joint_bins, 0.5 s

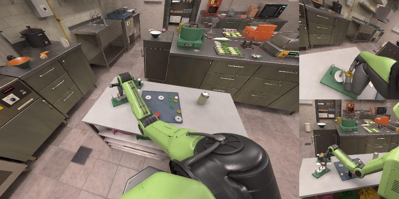R joints 42 -5 74 -79 11, 693 -96 99, 1 17 -99, 100 -10 -1, 8, tips 18 30 107, 18 62 108, 6 44 63, -10 43 56. Torso joints 578. Head -28 49. Camera 119 -37 633, 58 -31 -75, -48 -88 0

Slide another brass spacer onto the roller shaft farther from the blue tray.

137 123 103 145 124 0 128 128 128 128 128 128 128 128 128 128 128 128 128 128 128
